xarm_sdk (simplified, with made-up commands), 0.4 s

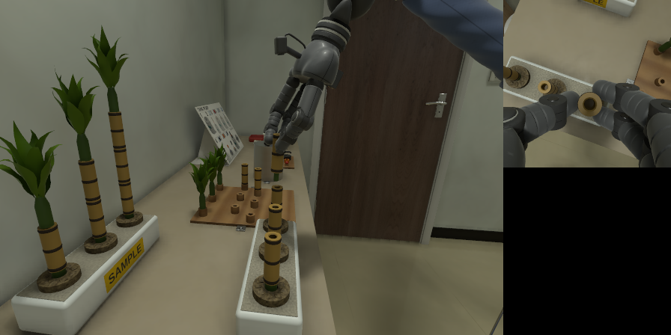R 817 94 254, 39 13 -91, 31 -95 0, 12, tips 0 -19 176, 15 15 178, -15 17 178. Base. Camera 796 566 344, 15 -94 -29, -99 -16 1
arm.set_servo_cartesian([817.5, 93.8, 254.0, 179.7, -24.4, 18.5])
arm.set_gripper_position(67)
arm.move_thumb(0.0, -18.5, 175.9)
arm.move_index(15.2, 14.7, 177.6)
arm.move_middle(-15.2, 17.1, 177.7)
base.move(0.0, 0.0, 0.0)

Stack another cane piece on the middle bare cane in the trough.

arm.set_servo_cartesian([789.9, 155.9, 249.2, 179.7, -24.1, 18.2])
arm.set_gripper_position(0)
arm.move_thumb(0.0, -13.1, 173.8)
arm.move_index(15.2, 10.8, 176.7)
arm.move_middle(-15.2, 12.3, 175.8)
